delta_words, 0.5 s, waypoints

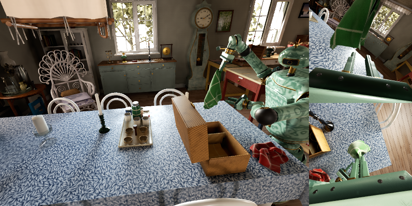R 499 277 1113, -28 96 8, 2 -8 100, 2. L 573 509 1052, -58 9 81, 76 -31 58, 28. Base. Camera 683, -1 44 90, 100 3 0

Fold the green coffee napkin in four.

R right 0 tipaway 0 close 2 L left 10 down 2 away 14 tipaway 0 B500500500
